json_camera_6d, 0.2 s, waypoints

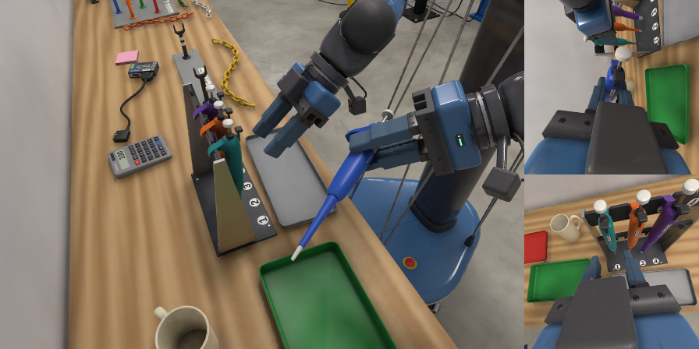R 10 -59 569, -63 68 37, -36 -67 65, 44. L 133 -30 446, -83 23 50, 51 68 52, 24. Base. Camera 607, -8 -67 -74
{"right": {"position": [0.010, -0.059, 0.569], "rotation": [-0.691, -0.277, -0.667, -0.355, -0.674, 0.648], "gripper": 0.044}, "left": {"position": [0.133, -0.030, 0.446], "rotation": [0.222, -0.693, 0.686, 0.509, 0.683, 0.525], "gripper": 0.024}, "base": [0.000, 0.000, 0.000]}

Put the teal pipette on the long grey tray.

{"right": {"position": [-0.011, -0.046, 0.572], "rotation": [-0.697, -0.278, -0.661, -0.354, -0.669, 0.654], "gripper": 0.044}, "left": {"position": [0.133, -0.030, 0.446], "rotation": [0.222, -0.693, 0.686, 0.507, 0.683, 0.525], "gripper": 0.018}, "base": [0.000, 0.000, 0.000]}
